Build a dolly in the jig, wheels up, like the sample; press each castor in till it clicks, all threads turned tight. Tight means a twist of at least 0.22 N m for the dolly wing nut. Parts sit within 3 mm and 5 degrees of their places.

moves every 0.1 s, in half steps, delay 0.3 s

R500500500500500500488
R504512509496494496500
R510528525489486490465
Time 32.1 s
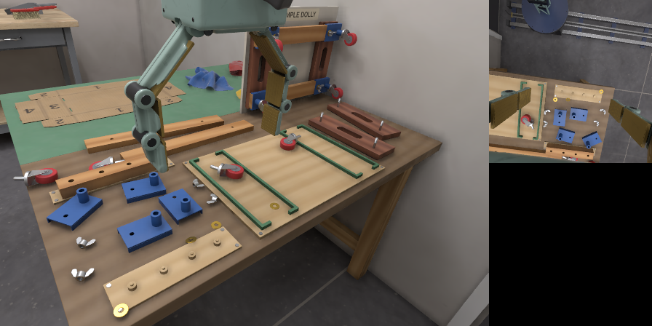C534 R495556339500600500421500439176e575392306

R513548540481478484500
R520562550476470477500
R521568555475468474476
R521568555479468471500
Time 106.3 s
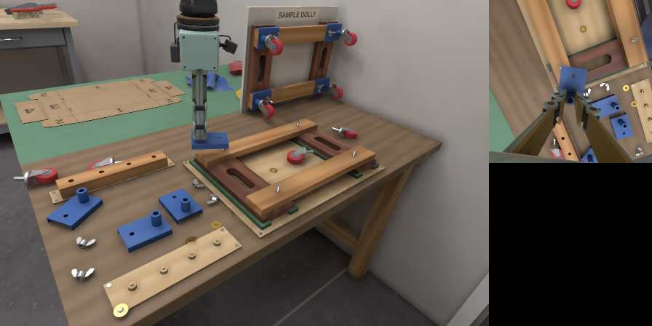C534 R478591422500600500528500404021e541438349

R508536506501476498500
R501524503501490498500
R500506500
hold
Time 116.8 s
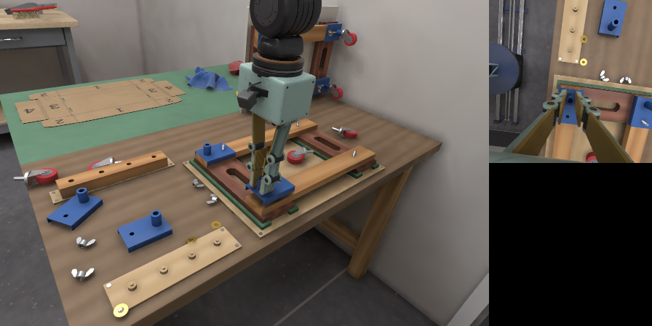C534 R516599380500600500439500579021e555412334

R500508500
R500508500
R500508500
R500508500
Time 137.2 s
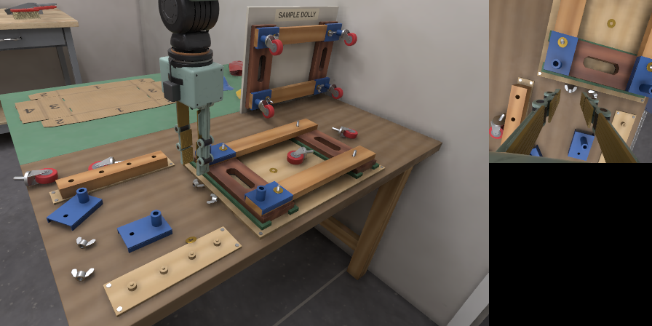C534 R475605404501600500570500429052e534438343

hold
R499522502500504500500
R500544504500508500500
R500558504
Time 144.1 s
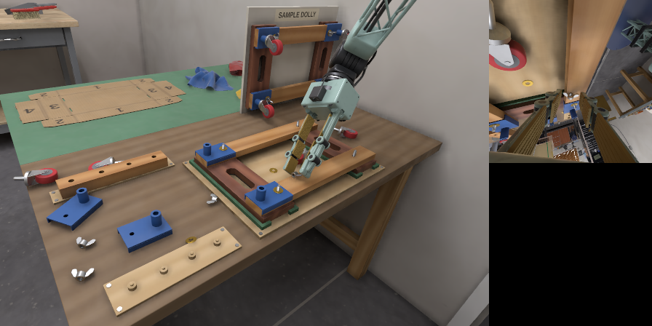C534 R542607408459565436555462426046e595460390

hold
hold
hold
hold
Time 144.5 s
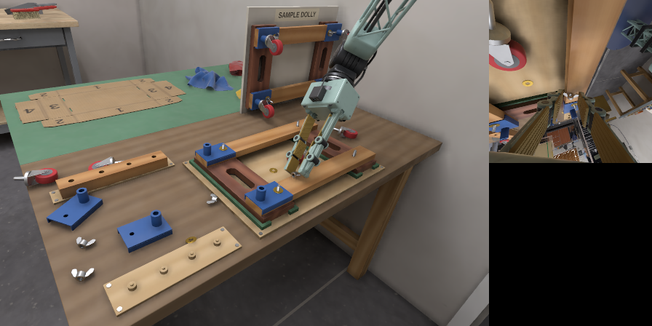C534 R542607408459565436555462426037e595460390

R497476501501500498500
R488454505504500491500
R463452515518498473500
R436468524529494456500
R421484528539490446500
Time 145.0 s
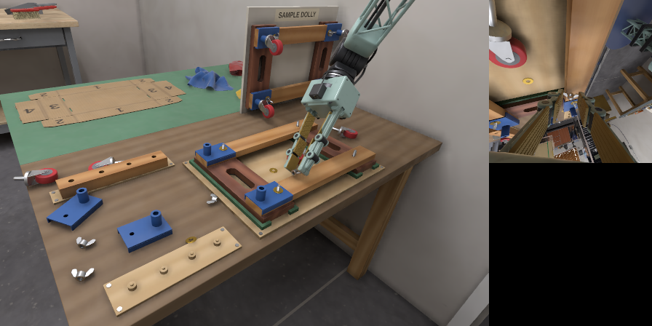C534 R541602409460567437554462425037e594456387

R419496531546490445500
R420500534548488448500
R423500533548486453500
R421500532550484454500
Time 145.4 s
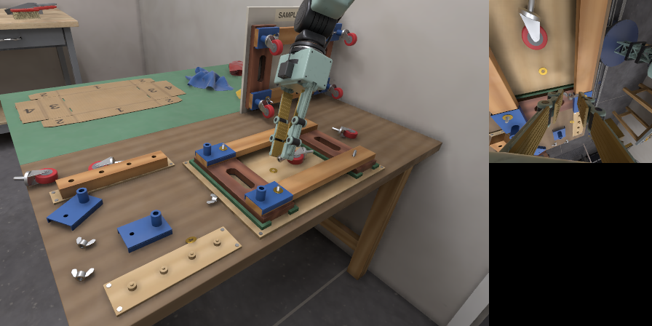C534 R528598414486586452545462419037e578446377

R421500532554480455500
R421502532556476456500
R420502534556476456500
R420504534555474458500
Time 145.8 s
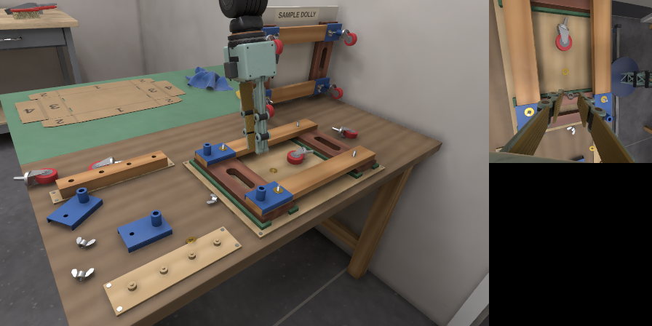C534 R512598421522596483543475413037e552443361

R424506531552472459500
R439514523545474469500
R458522517533480479500
R480516508
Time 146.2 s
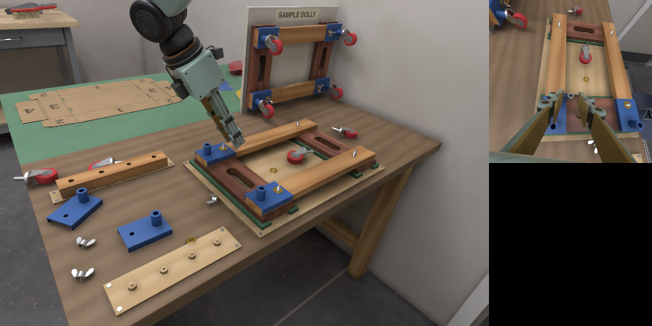C534 R496598428549584522553492415037e526453346

R494508504506496496500
hold
hold
hold
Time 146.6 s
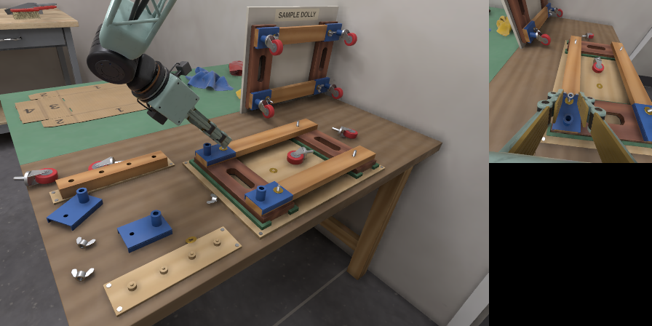C534 R488601431556571543561500421037e512465338

R498504499
R498508499
R500510500
R500510500
R500510500
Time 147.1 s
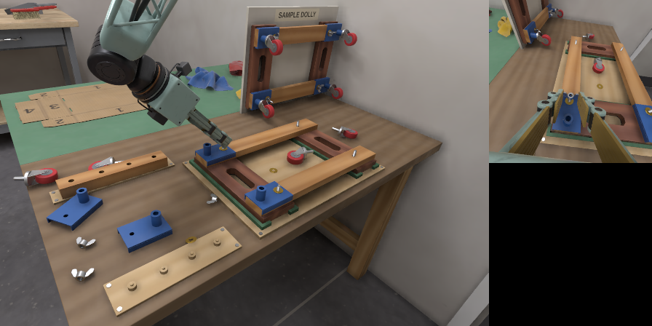C534 R488601431556571543561500421037e512465338

R500510500
R500510500
R500510500
hold
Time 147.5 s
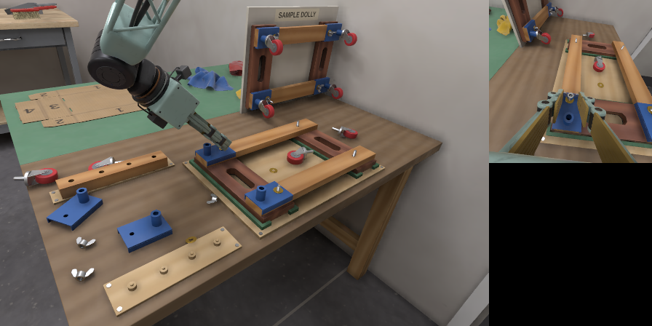C534 R488603431556571543561500421037e511467339

R500500500
hold
hold
hold
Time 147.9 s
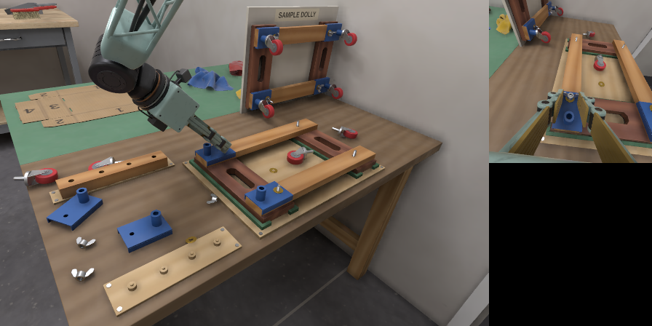C534 R488605431556571543561500421037e511468339

hold
hold
R500500500500500500515
hold
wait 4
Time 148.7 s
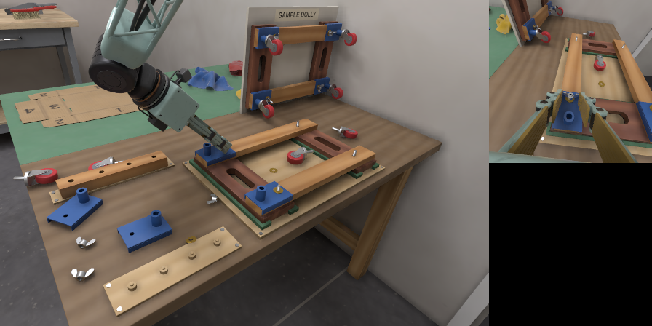C534 R488605431556570543561500421053e511468339

R500476500498500504500
R501456498493500510482
R505454494478500525500
R506470492466500541467
R509482491460502549500
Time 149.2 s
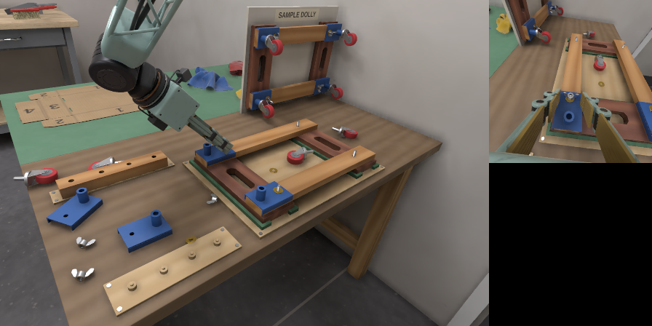C534 R488602431555572543561500421052e513463338

R505492489458502553477
R504504491461500550500
R505506494466502546490
R502514496470502537500
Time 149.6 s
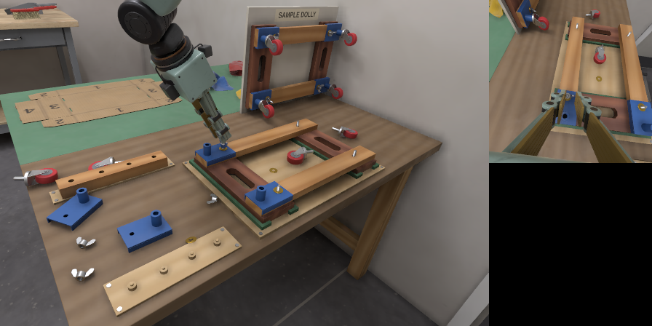C534 R489596429536589528561500421019e526447342

R500524500478500527500
R486530511487500516500
R472528524
R474520538
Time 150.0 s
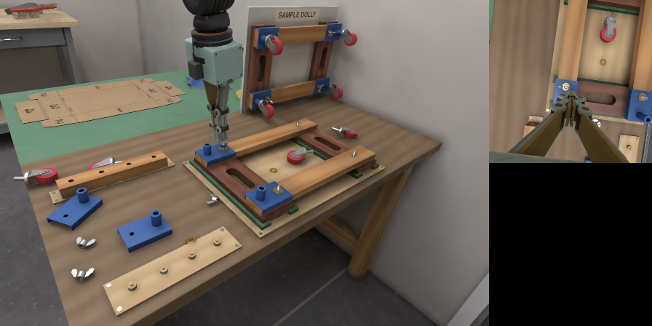C534 R490599427505600504561500421000e544440353

R489508544
R508500547
R524502541
R539502529
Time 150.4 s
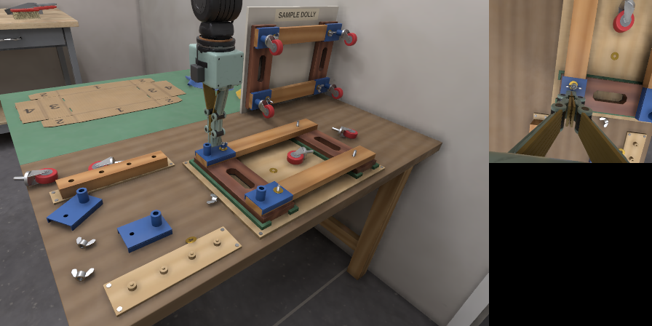C534 R485603433501600499561499421000e543449359

R546500514
R546498494
R542500479
R530500463
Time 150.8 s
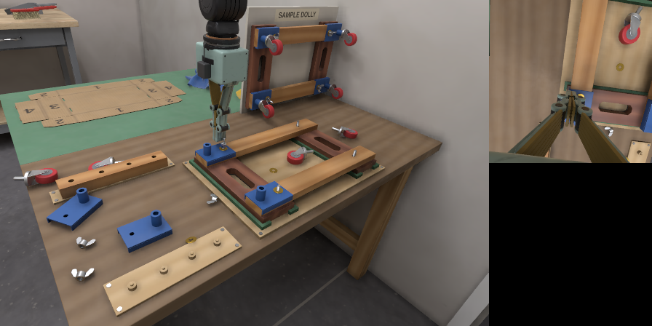C534 R490604440500600499561499421000e546451362

R514500454
R495500453
R476498459
R462500470
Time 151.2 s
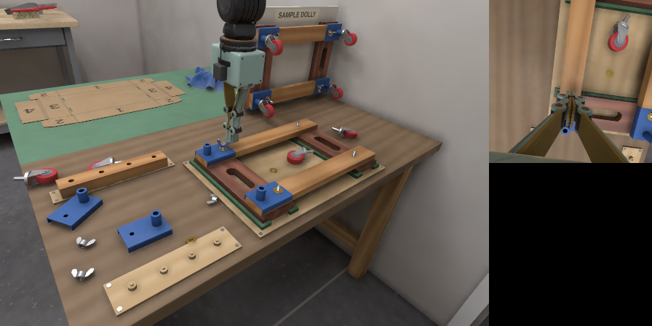C534 R499603436499600500561501421000e551444361

R453500483
R453502503
R457500519
R469500536
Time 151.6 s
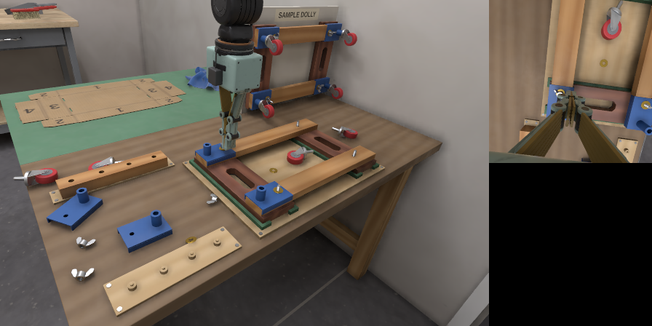C534 R493603427500600501561501421000e546441356

R482502545
R504502549
R520502544
R537500532
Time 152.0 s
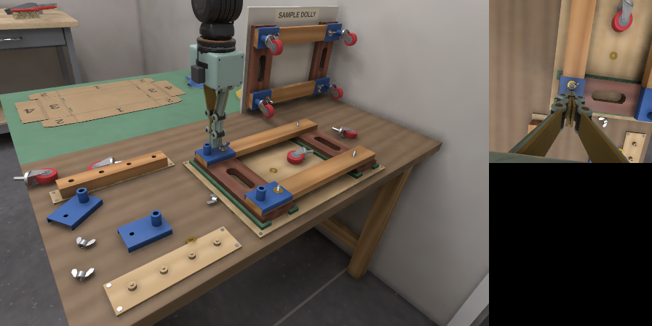C534 R485603432501600499561499421000e543449359

R546500519
R547498499
R543500481
R533500465
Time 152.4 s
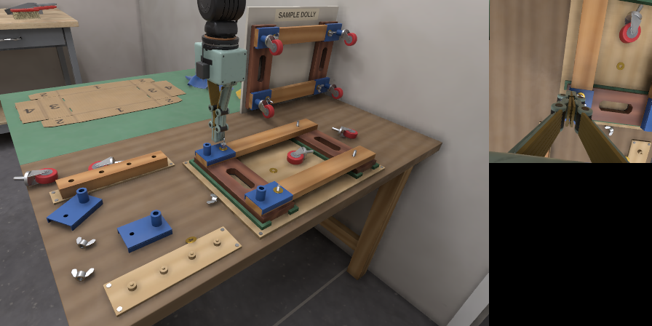C534 R491604440500600499561499421000e547450363

R520500456
R497500452
R480500456
R465498467
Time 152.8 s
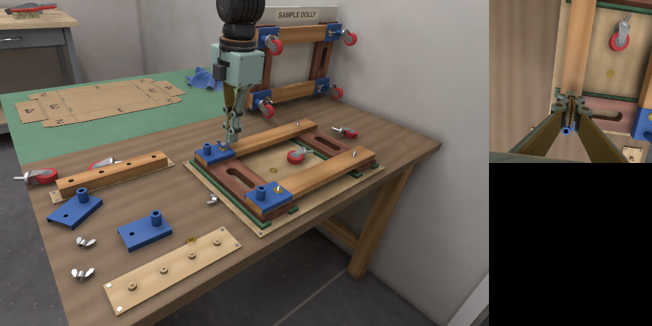C534 R499604436499600500561501421000e551442360

R454500479
R452502498
R456502516
R466500532
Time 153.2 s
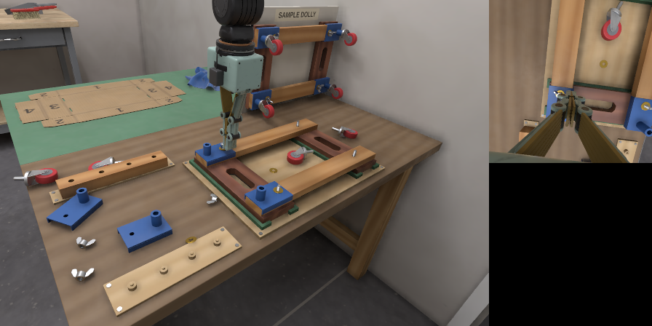C534 R494603427500600501561501421000e546441356

R478500543
R500502549
R518502545
R534502535
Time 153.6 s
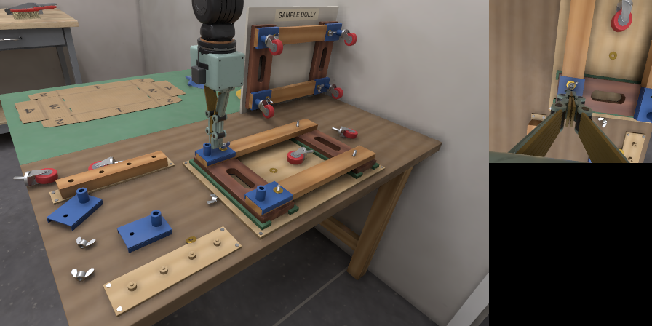C534 R485604431501600499561499421000e543449358

R545500522
R547498504
R543498486
R536500469
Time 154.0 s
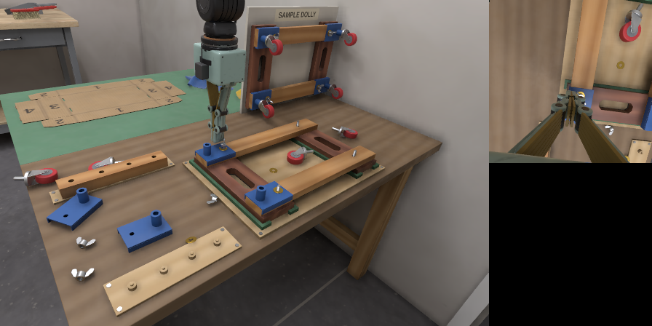C534 R490604440500600499561499421000e547450363

R525500459
R503500454
R483500453
R467500463
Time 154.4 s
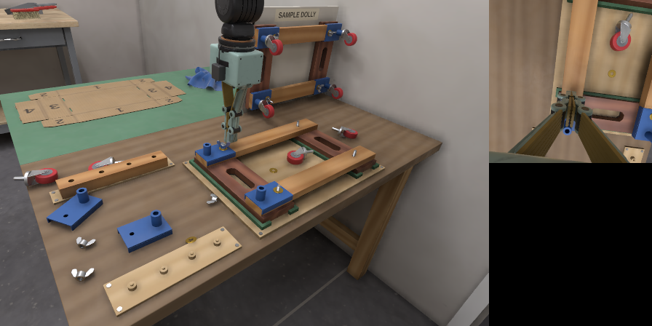C534 R499604436499600500561501421000e551443360

R456500476
R451502495
R454500511
R463500529
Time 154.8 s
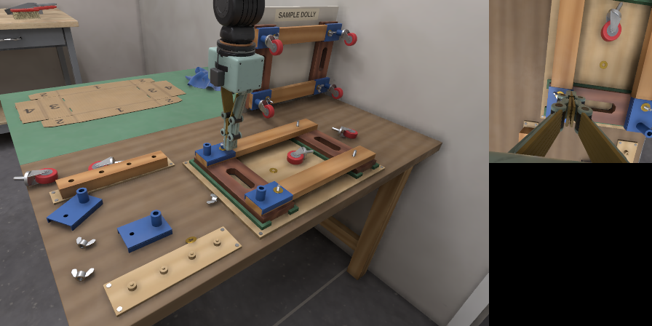C534 R494604427500600501561501421000e547441356

R475500541
R495502549
R515502546
R530502538
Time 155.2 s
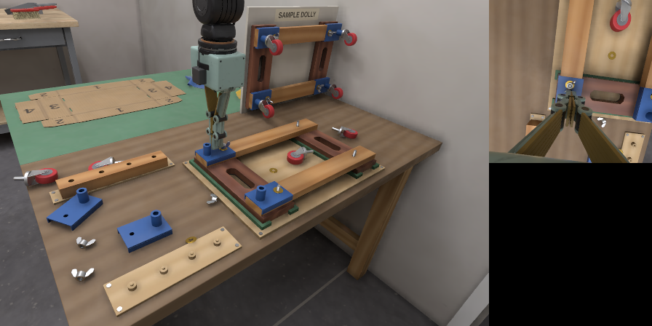C534 R486604429501600500561499421000e543446357

R542500528
R547498508
R546498489
R539500472
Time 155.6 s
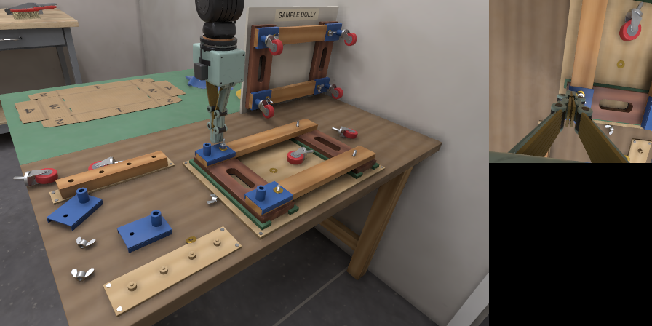C534 R488604439501600499561499421000e545451362

R529500461
R508500453
R488500453
R470500462
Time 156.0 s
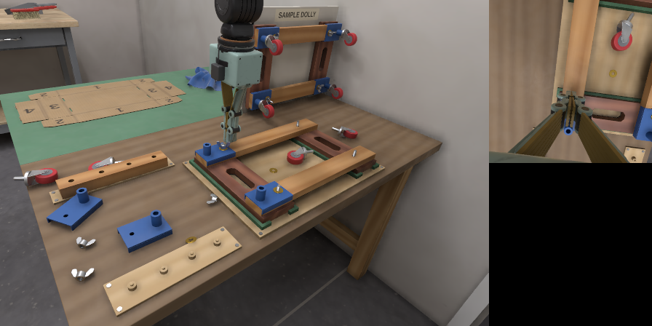C534 R498604437499600500561501421000e551443361

R458500472
R452500489
R454502506
R461502519
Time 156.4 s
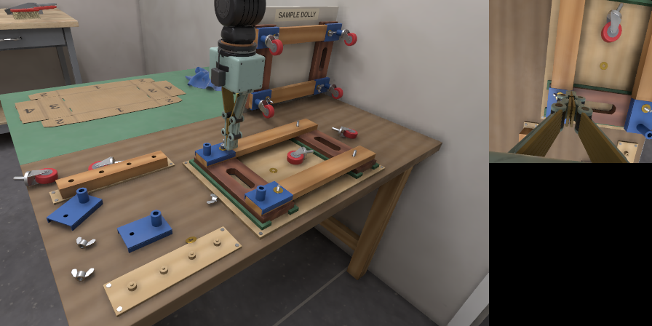C534 R495604428500600501561501421000e547441356

R473500522
R486500520
R495500513
R499500506
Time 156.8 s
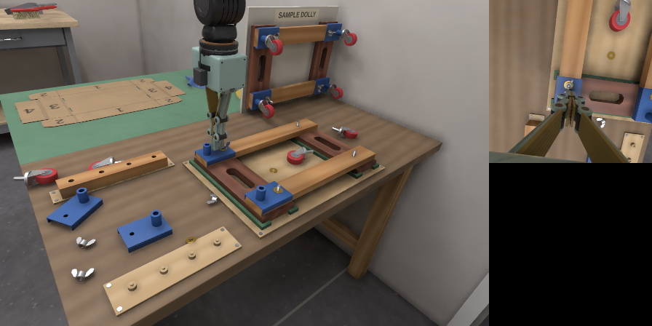C534 R486604429501600500561499421000e543447357

hold
hold
R502490501
R504480502500506500530
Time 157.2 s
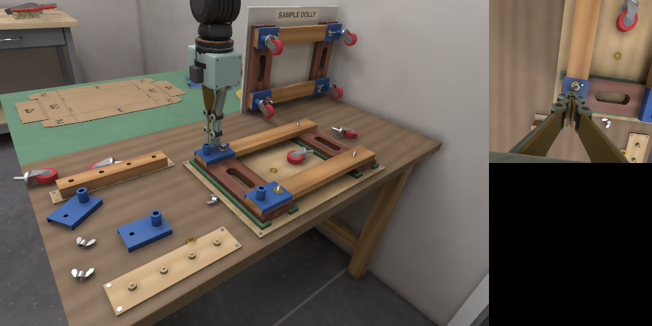C534 R485604432500600499561499421000e543448358

R513480505500536500500
R525490508500566500500
R531496509500580500500
R530496506500584500500
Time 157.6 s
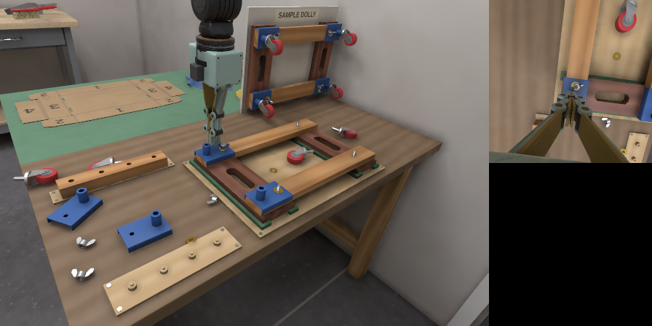C534 R485602432500600500560500420000e543446357

R519498503500582500500
R505502503498576499500
R500512500498548499500
R500522500500516500482
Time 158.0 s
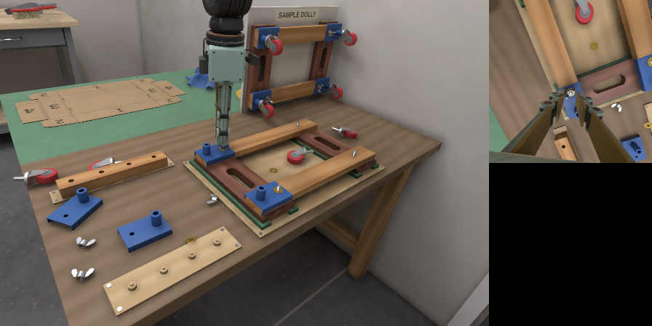C534 R492600433499600500499500400030e548443358

R500516500
hold
R500500500
R500500500500504500500
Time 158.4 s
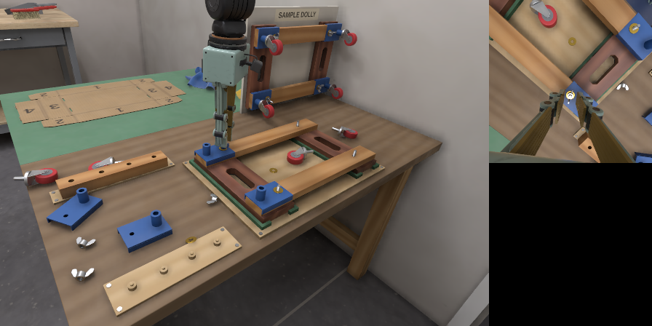C534 R492603434499600500470500405029e547445359

R500502500500528500500
R500502500500554500500
R500502500500568500500
R500500500498572499500
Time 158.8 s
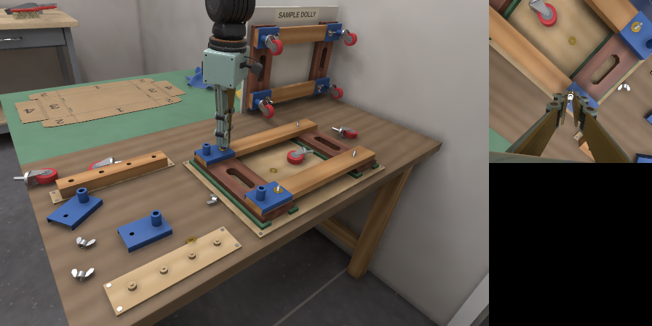C534 R492603434499600500469500405012e547445359

R500498500498572499500
R500500500500570500500
R500500500500570500500
R500500500500572500500
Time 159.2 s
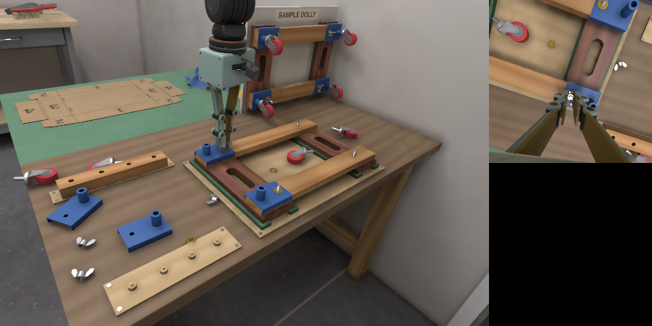C534 R492604434500600500429500429012e547445359

R500500500500572500500
R500500500500568500500
R500500500500544500500
R500500500500518500500
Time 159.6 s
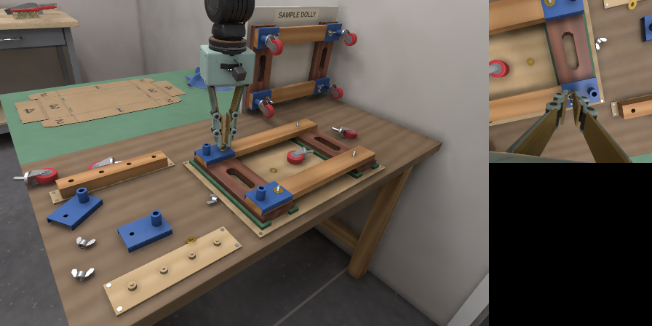C534 R492604434500600500401500483013e547445359

hold
hold
R500500500500502500512
hold
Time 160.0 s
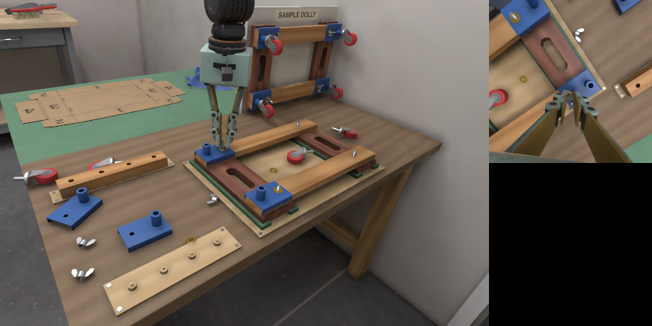C534 R492604434500600500400500509014e547445359

hold
hold
hold
hold
R498478499
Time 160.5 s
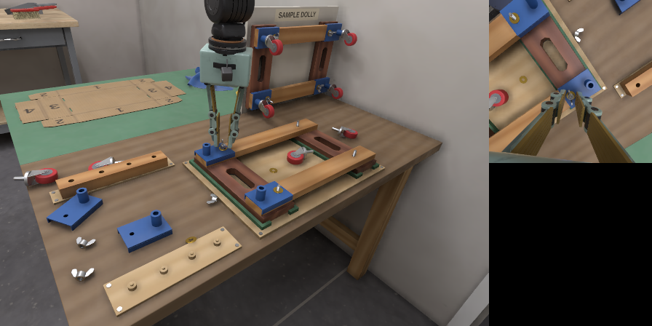C534 R492604434500600500400500509027e547445359

R491456491497500501500
R468450466488496501503
R442468442477494502506
R426490425470494501500
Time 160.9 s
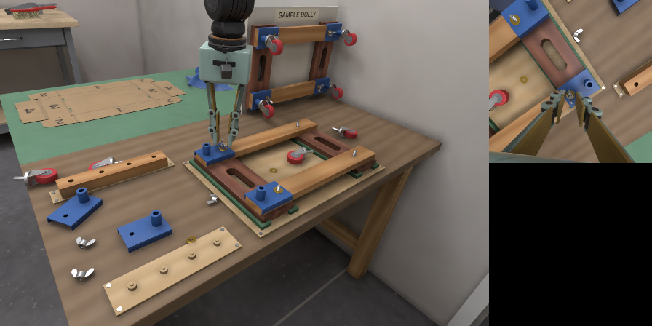C534 R491599433499600499400499510027e547443358

R421506416468494502509
R422520411465494503500
R424524410465492503503
R427522409465492503500
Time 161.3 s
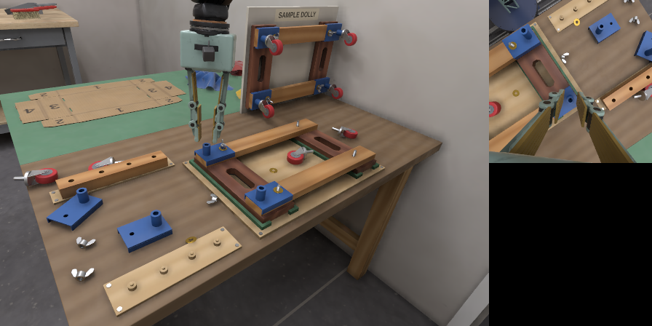C534 R477595418499598481400500505036e540448356

R429522406465494503504
R432524403465494503500
R435526402465494503504
R438526401463494502500
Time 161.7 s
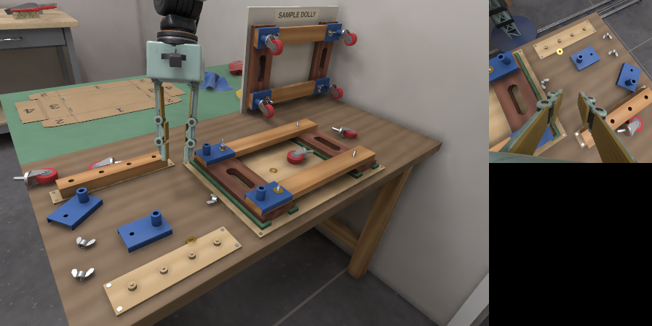C534 R461599398501591459400501500043e529464356

R438526401464494500503
R440526401464494500500
R442526397464496500503
R447526401466496501500
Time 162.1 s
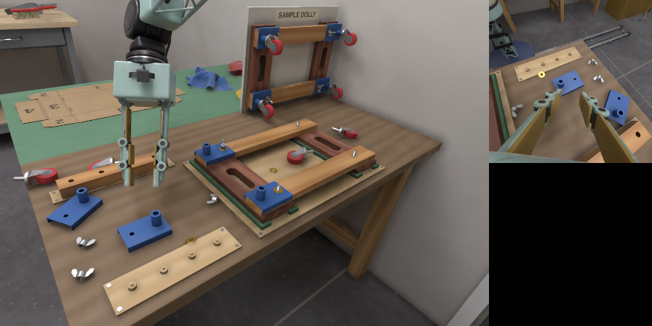C534 R447604377504579439400501494050e519483355

R452522409469496500500
R464518428473498500500
R476514450480498499500
R489508477487500500500
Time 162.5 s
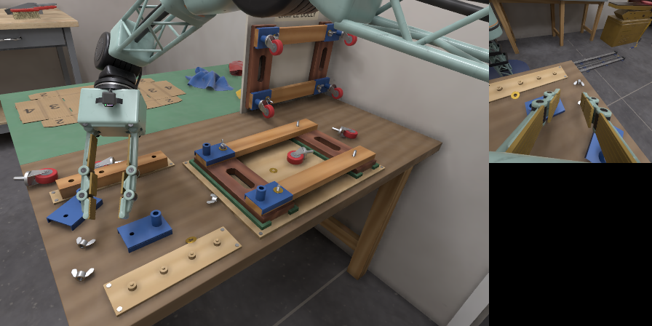C534 R436608359508566426401501490053e511499352

R496504491
hold
hold
R503514481500502500500
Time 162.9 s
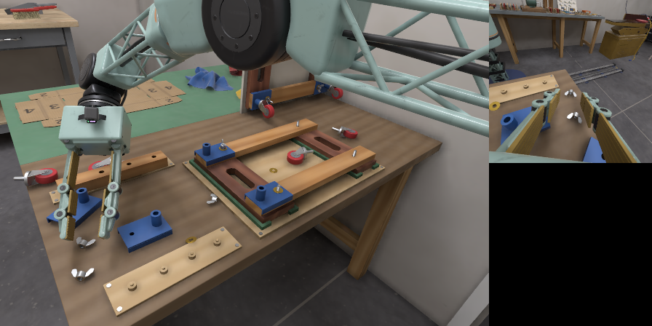C534 R432610350510558419401501488053e506514349

R505526464500504500500
R504534453
R503534454502502501500
R504526462
